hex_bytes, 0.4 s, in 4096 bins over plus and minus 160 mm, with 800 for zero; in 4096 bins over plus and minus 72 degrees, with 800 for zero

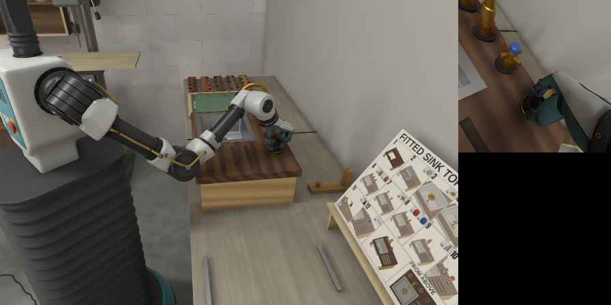R 178 611 1015, 0 100 0, 83 0 56, 27, tips 15 23 125, 24 65 126, 6 66 125, -10 42 58, -22 41 53. Base. Camera 786, 0 54 84, 100 -1 0

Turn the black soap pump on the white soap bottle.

8008008008008008008C57FF78880480389380380087C8048017FE8288097E6828800800800
